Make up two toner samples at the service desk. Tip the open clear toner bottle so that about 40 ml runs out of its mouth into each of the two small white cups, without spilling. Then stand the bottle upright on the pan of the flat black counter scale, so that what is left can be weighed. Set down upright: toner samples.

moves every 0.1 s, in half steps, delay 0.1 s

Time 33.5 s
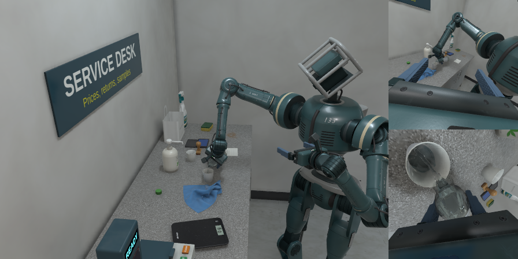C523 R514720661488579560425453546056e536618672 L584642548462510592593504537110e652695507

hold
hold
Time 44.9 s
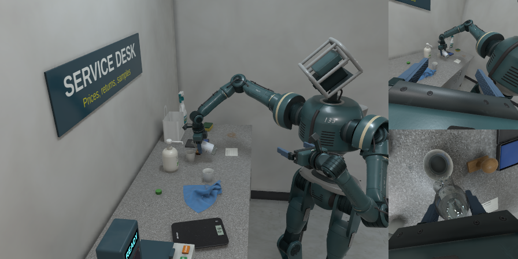C523 R499717698511598517522481596056e554625710 L584642548462510592593504537110e652695507

Re514542525
Re514546523
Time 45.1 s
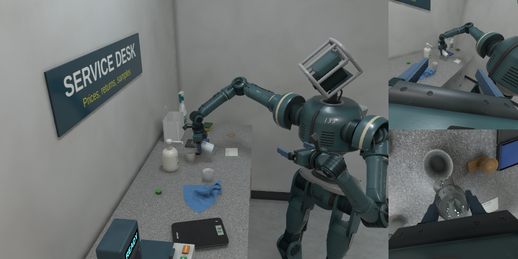C523 R499717698511598517522481596056e556630713 L584642548462510592593504537110e652695507

Re510544517
Re509536513
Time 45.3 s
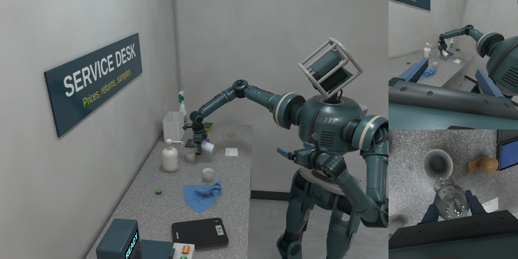C523 R499717699510598517522481596056e557634715 L584642548462510592593504537110e652695507

R502500500e507530509
Re507522507
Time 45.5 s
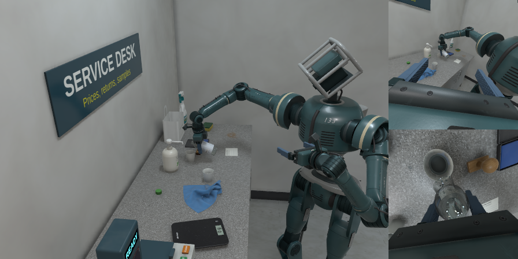C523 R499717699510598517522481596056e558638717 L584642548462510592593504537110e652695507

hold
R500500498e502516504
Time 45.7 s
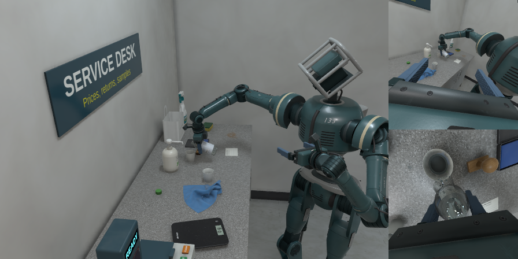C523 R499717699510598517522481596056e559641718 L584642548462510592593504537110e652695507

Re502516504
hold
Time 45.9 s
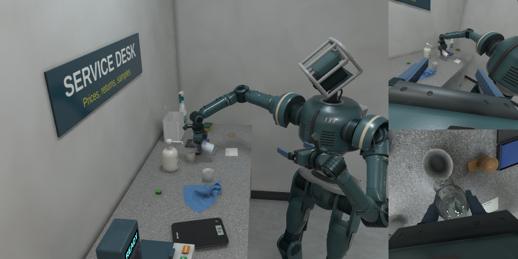C523 R499717699510598517522481596056e559642718 L584642548462510592593504537110e652695507

R500498498500498500500
R499492486500496504500e502502504
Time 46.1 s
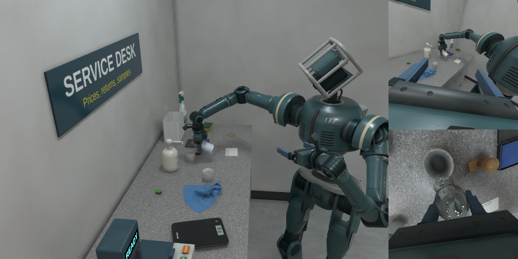C523 R499717698510598517522481596056e559643718 L584642548462510592593504537110e652695507

R495482470501494510500
R492470451501490516500
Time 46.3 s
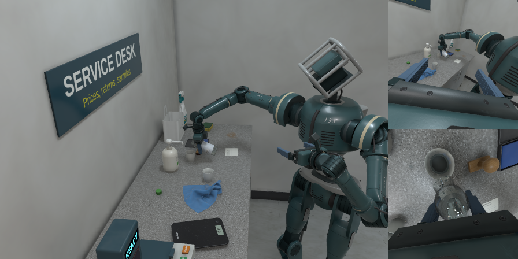C523 R499717697509598518521481596056e560643718 L584642548462510592593504537110e652695507

R490464435502486520500
R489458419502482526500
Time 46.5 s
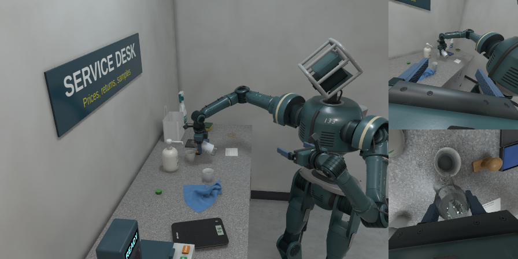C523 R498714693503598518518481597056e560643719 L584642548462510592593504537110e651695506

R486456407501480528500
R485456399499478528500
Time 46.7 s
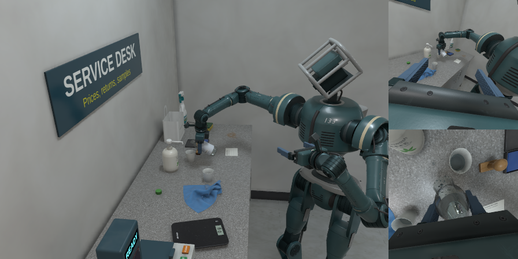C523 R497710684492598519514482597056e560643718 L584642548462510592593504537110e651695507

R485458397497478528500
R487460397497480528500e471548472
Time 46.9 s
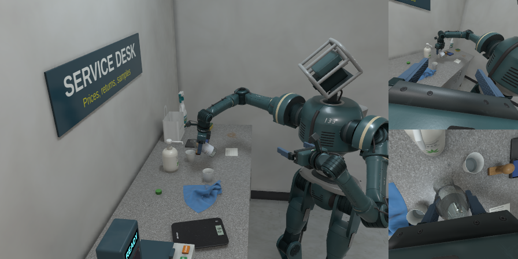C523 R495705674480596518508483598056e558646717 L584642548462510592593504537110e651695507

R487462395496480526500
R486466393494478527500
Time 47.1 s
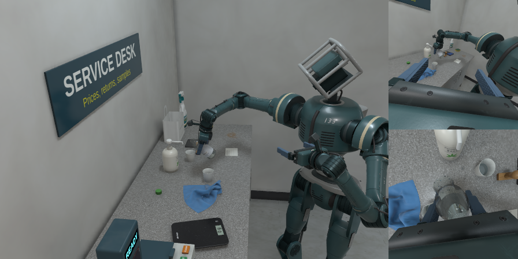C523 R493699660466593514501485599056e554654713 L584642548462510592593504537110e652695507

R488468391494478525500
R488468393494478525500
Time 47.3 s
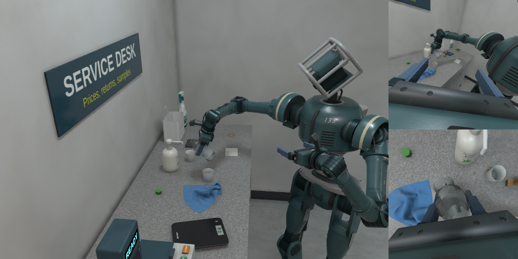C523 R492697652459590511496487599056e552658710 L584642548462510592593504537110e652695507

R488470391492478525500
R490474390492480523500
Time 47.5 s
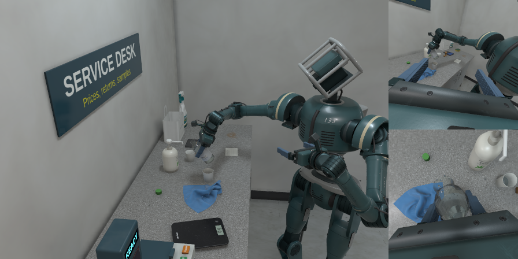C523 R491693640450586505489488599056e548664704 L584642548462510592593504537110e652695507

R490474388490480523500
R490478388490478521500
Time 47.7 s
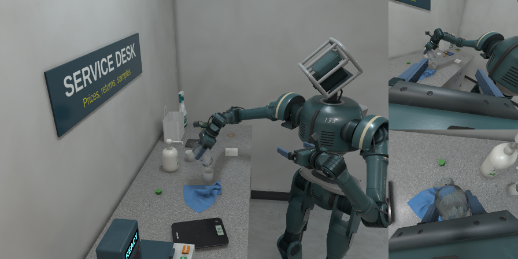C523 R490690628442582499483490598056e544668697 L584642548462510592593504537110e652695507

R490480388490478521500
R492482388490478519500
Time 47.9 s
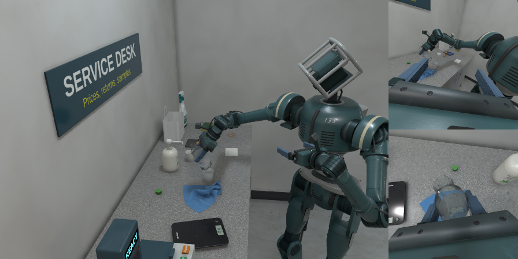C523 R489687614435575489474492596056e540673686 L584642548462510592593504537110e652695507

R492482388490478519500
R492486386489478517500
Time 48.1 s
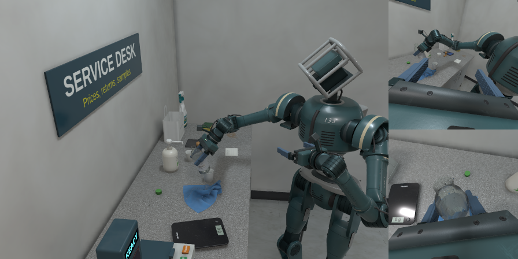C523 R488686605432571483469493595056e539674682 L584642548462510592593504537110e652695507

R494490388489480515500
R494494388487480515500
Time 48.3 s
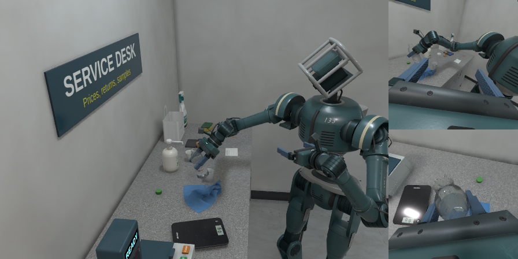C523 R487684593429566475462494592056e538676675 L584642548462510592593504537110e652695507

R494496386487478515500
R496502388489478513500
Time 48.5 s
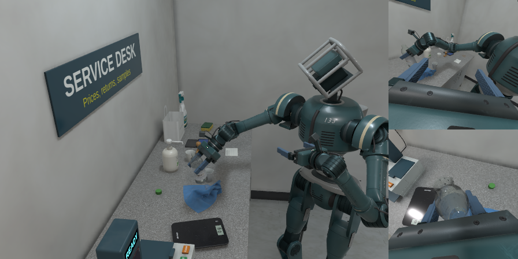C523 R486683581428561467456496590056e537678667 L584642548462510592593504537110e652695507

R496508390489478511500
R496516392489478509500
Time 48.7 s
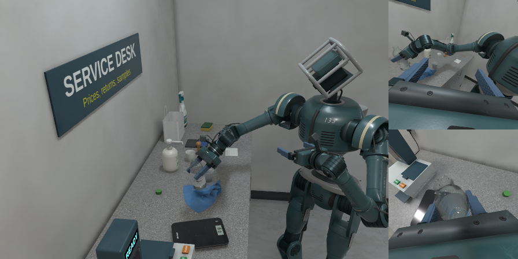C523 R486683568428556459449497586056e537679660 L584642548462510592593504537110e652695507

R496520392489478509500
R497530396491480507500
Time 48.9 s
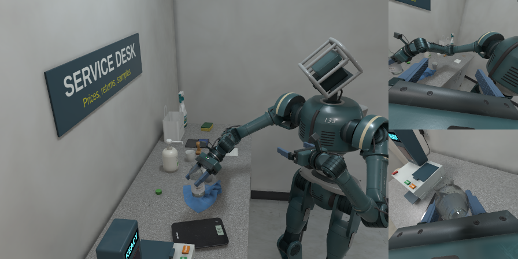C523 R485685556429552451442498582056e537680653 L584642548462510592593504537110e652695507

R497542400492480505500
R498556410492480505500
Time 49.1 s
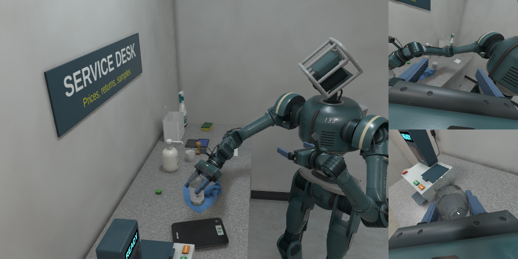C523 R485687545432548444436499577056e538681646 L584642548462510592593504537110e652695507

R499566424494482503500
R499572448498488500500e524520460
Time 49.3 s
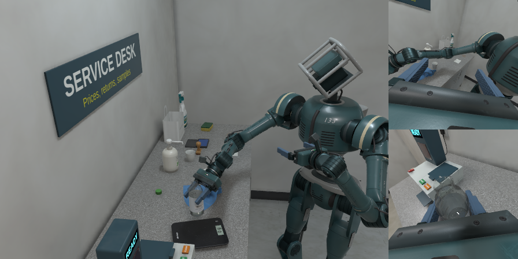C523 R485692535435545438431500572056e540681640 L584642548462510592593504537110e652695507

R499566468
R499554486
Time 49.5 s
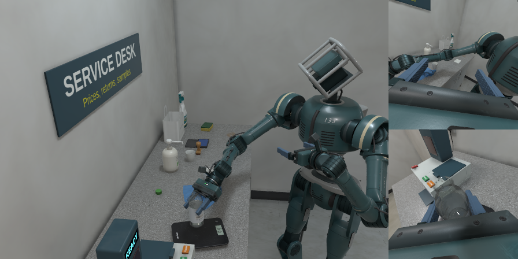C523 R485700528438544435427500569056e543683635 L583642548462510592593504537110e652695507

R497536494
R498518500500500500500
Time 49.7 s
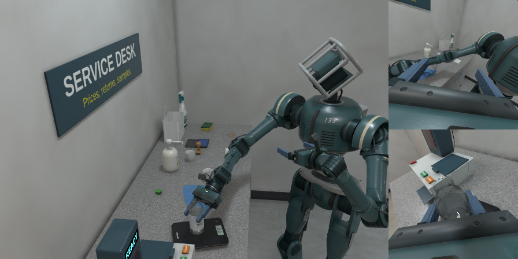C523 R484706526439544434427500568056e545685632 L584642548462510592593504537110e652695507

hold
hold
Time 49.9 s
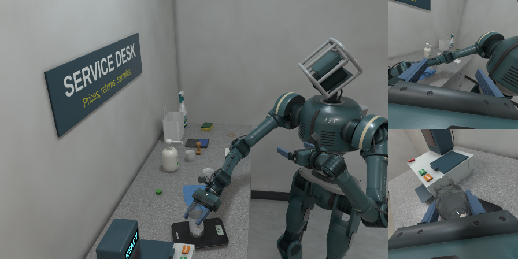C523 R484708526439544434427500568056e545686632 L584642548462510592593504537110e652695507

hold
R500502500
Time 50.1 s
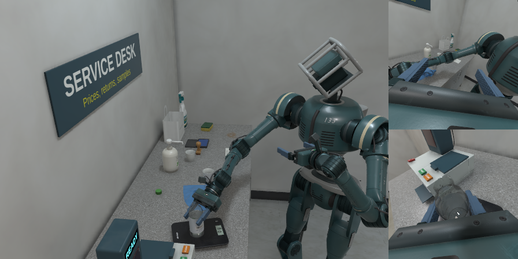C523 R484708526439544434427500568056e545686632 L584642548462510592593504537110e652695507

R500506500
R500510500
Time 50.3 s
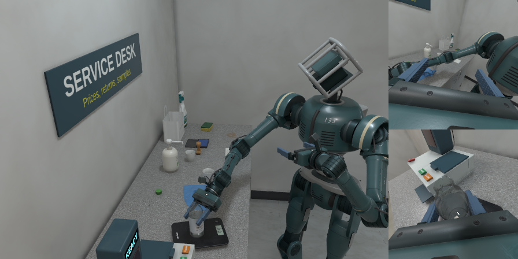C523 R484708526439544434427500568056e545686632 L584642548462510592593504537110e652695507

R500512500
R502510500
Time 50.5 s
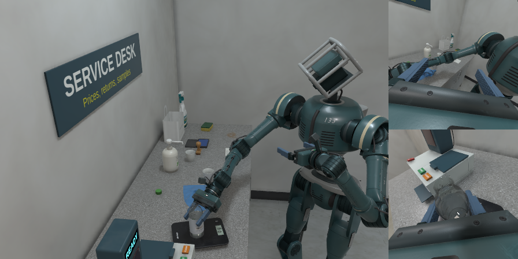C523 R484709526439544434427500568056e545686632 L584642548462510592593504537110e652695507

R502510500
R500500500
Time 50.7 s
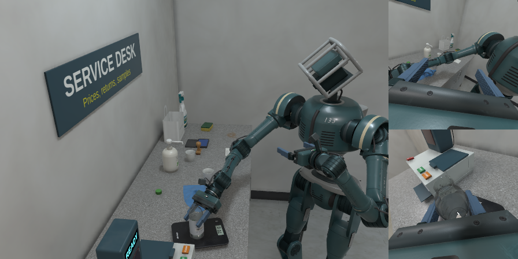C523 R484710526439544434427500568056e546686632 L584642548462510592593504537110e652695507

hold
hold
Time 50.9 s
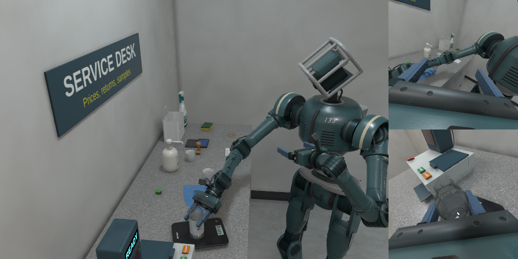C523 R484710526438544434427500568056e546686632 L584642548462510592593505537110e652695507

hold
hold
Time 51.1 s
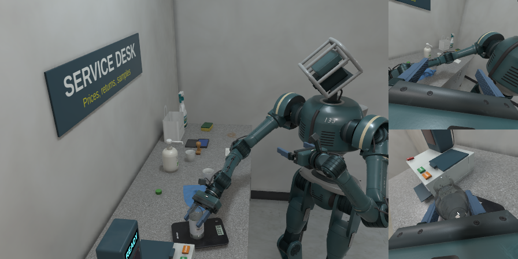C523 R484710526439544434427500568056e546686632 L584642548462510592593504537110e652695507

hold
R500500500500500500522
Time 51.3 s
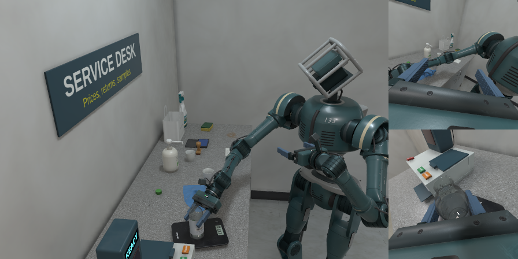C523 R484710526439544434427500568056e546686632 L584642548462510592593504537110e652695507

hold
hold
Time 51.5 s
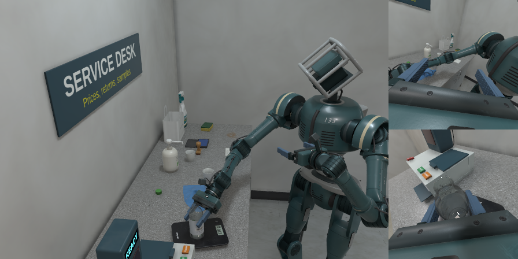C523 R484710526439544434427500568064e546686632 L584642548462510592593504537110e652695507

hold
R500500500500500500511
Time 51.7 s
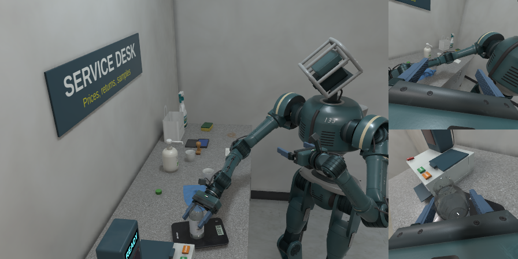C523 R484710526439544434427500568077e546686632 L584642548462510592593504537110e652695507

R505494506
R511488511502500500513
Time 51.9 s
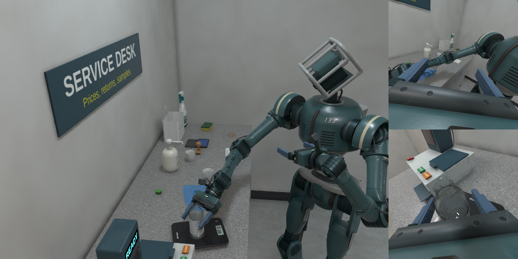C523 R484710526439544434427500568089e545686632 L584642548462510592593504537110e652695507

R520478520504500498500
R527468530504500496513
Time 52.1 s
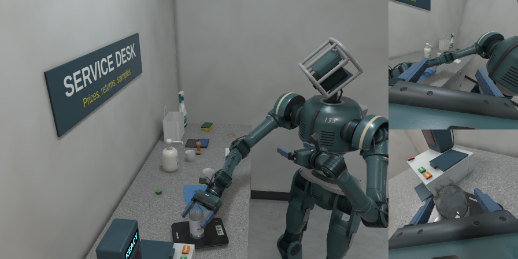C523 R485709527439544435427500568097e545686633 L584642548462510592593504537110e652695507

R534460539505500493500
R540454545505500493500
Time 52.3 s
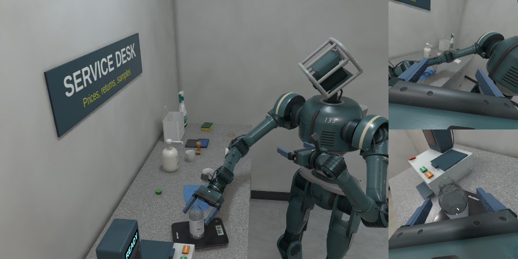C523 R488706530439546435427500568108e544686637 L584642548462510592593504537110e652695507

R540454543505500493500
R535460537506500495500
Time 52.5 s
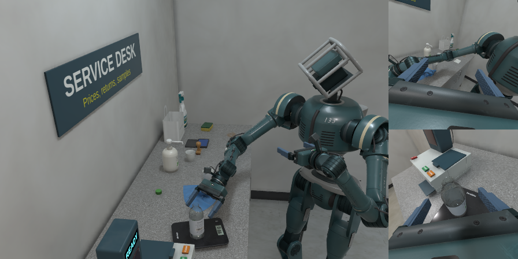C523 R494699536441549436427500568110e541685644 L584642548462510592593504537110e652695507

R527468528504500496500
R518478518504500498500
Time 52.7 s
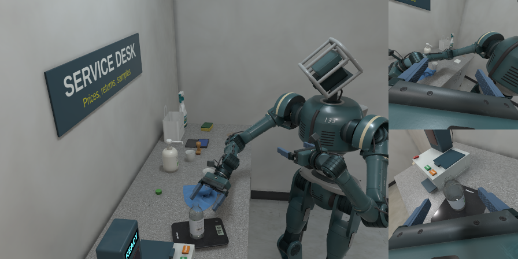C523 R496696539441551437427500568110e541685646 L584642548462510592593504537110e652695507

R509488511502500498500
hold
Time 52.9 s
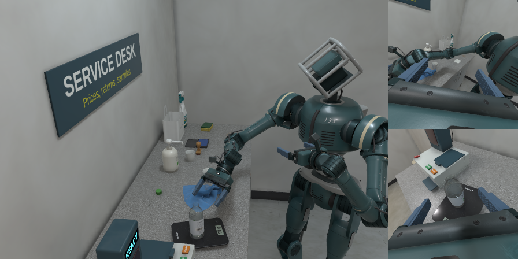C523 R499694541442552438427500568110e540684648 L584642548462510592593504537110e652695507

hold
R500500498
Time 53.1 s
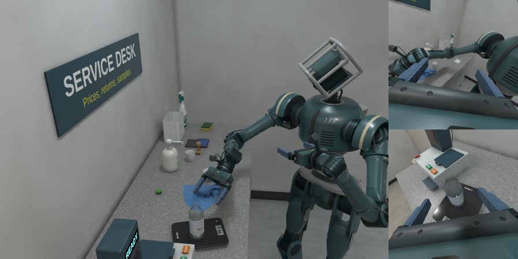C523 R499693542442553438427500568110e540684648 L584642548462510592593504537110e652695507

hold
hold
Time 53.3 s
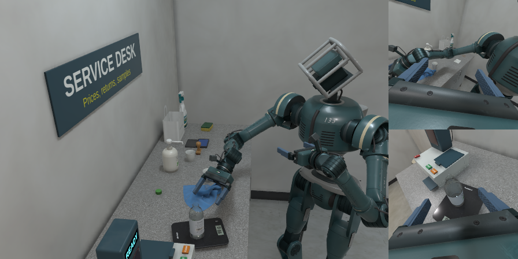C523 R499693542442553438427500568110e540684648 L584642548462510592593504537110e652695507

R500498498
hold
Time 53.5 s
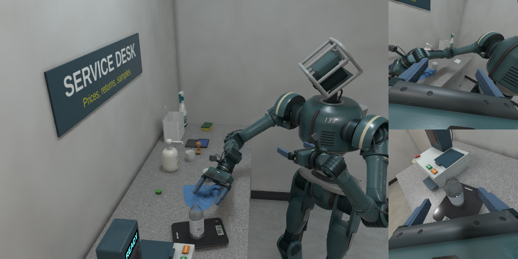C523 R499693542442553438427500568110e540684648 L584642548462510592593504537110e652695507

hold
hold
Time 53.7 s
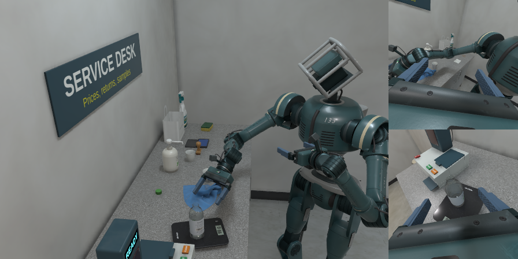C523 R499693542442553438427500568110e540683648 L584642548462510592593504537110e652695507

hold
hold
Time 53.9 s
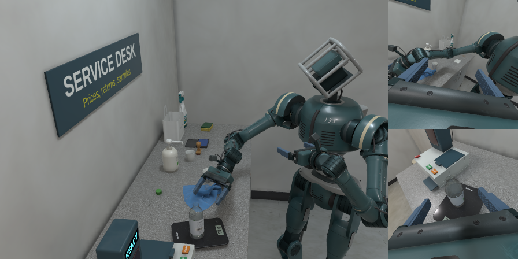C523 R499693542442553438427500568110e540683648 L584642548462510592593504537110e652695507

hold
hold
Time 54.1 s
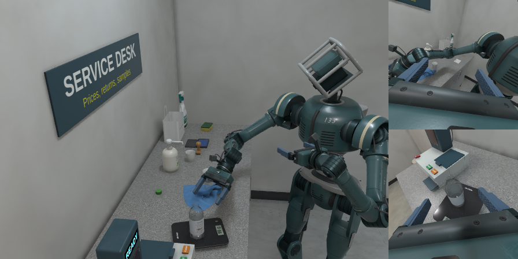C523 R499693542442553438427500568110e540683648 L584642548462510592593504537110e652695507

hold
hold
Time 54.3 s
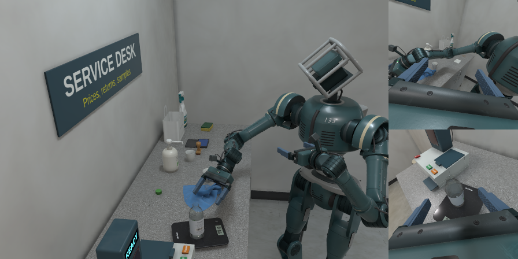C523 R499693542442553438427500568110e540683648 L584642548462510592593504537110e652695507

hold
hold
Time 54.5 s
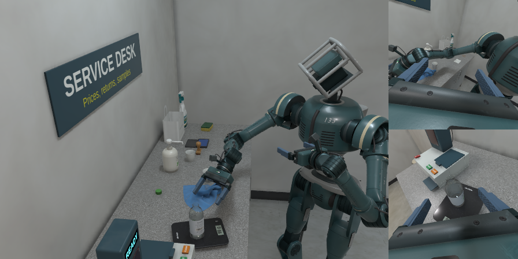C523 R499693542442553438427500568110e540683648 L584642548462510592593504537110e652695507

hold
hold
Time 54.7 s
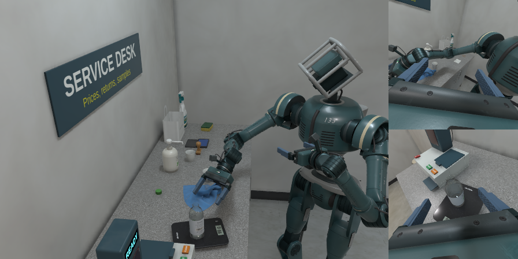C523 R499693542442553438427500568110e540683648 L584642548462510592593504537110e652695507

hold
hold
